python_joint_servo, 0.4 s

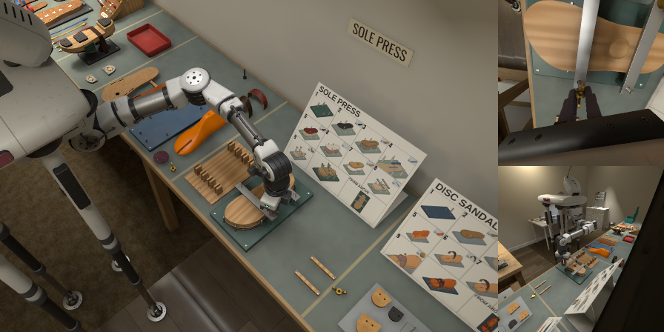R joints 19 103 97 81 -103 -85 -31, 545 -508 952, 1 0 -100, 93 38 1, 16. Torso joints 643. Base. Camera 72 -943 2043, 39 45 -80, 75 -66 -1
arm.servo_j([0.328, 1.791, 1.697, 1.414, -1.801, -1.482, -0.535])
arm.gripper.move(0.016)
torso.move(0.643)
base.move(0.000, 0.000, 0.000)

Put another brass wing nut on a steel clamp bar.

arm.servo_j([0.311, 1.775, 1.704, 1.449, -1.784, -1.464, -0.552])
arm.gripper.move(0.000)
